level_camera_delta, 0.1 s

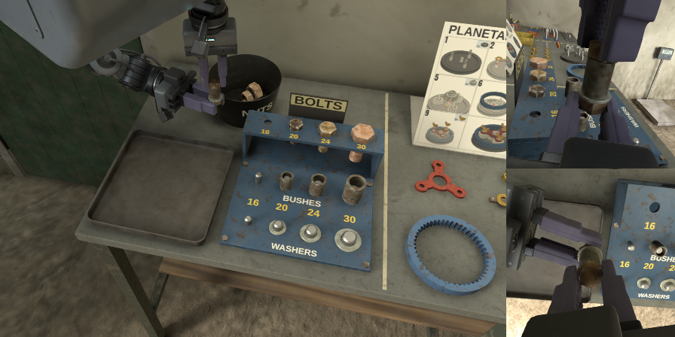R -74 547 665, 0 100 0, 100 0 8, 23. L -78 615 668, 89 0 -46, -46 0 -89, 23. Base. Camera 804, 1 78 62, 100 -1 0

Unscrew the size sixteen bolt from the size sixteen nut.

R500499501500478500488 L500500500500500500477 B500500500
